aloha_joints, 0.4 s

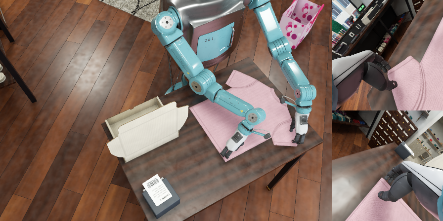R joints 57 -10 -18 48 -31 -104 95, 604 -186 38, 0 -1 -100, 15 -99 1, 40, tips 15 20 124, 21 74 125, 4 74 125. L joints 57 5 -27 55 27 -62 -6, 671 113 38, 1 -1 -100, -91 42 -1, 40, tips 15 -19 125, 21 -74 125, 4 -74 125. Torso joints 295. Base. Camera 969 -683 1334, -46 23 -86, 47 88 -2
[0.994, 0.081, -0.471, 0.955, 0.478, -1.076, -0.110, 0.42, 0.015, -0.019, 0.125, 0.021, -0.074, 0.125, 0.004, -0.074, 0.125, 0.997, -0.182, -0.312, 0.839, -0.539, -1.806, 1.650, 0.42, 0.015, 0.020, 0.124, 0.021, 0.074, 0.125, 0.004, 0.074, 0.125, 0.295, 0.000, 0.000, 0.000]

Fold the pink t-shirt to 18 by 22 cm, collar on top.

[0.988, 0.070, -0.477, 0.911, 0.468, -1.026, -0.117, 0.41, 0.015, -0.019, 0.125, 0.022, -0.074, 0.126, 0.004, -0.074, 0.125, 1.010, -0.154, -0.384, 0.785, -0.453, -1.777, 1.705, 0.42, 0.015, 0.019, 0.124, 0.021, 0.075, 0.126, 0.004, 0.074, 0.125, 0.295, 0.000, 0.000, 0.000]
